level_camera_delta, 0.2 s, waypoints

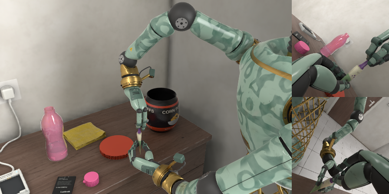R -18 449 686, 0 100 0, 25 0 -97, 0, tips 14 36 103, 19 52 107, 4 41 100. L -21 520 682, -13 -17 98, 99 -5 12, 3, tips 13 -31 105, 17 -47 105, 4 -46 105. Camera 599, 0 46 89, 100 0 0

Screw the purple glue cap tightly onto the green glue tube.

R500494500500500500514t499488500i500509499m500513502 L500500500500500500497t502490497i500506498m499503499
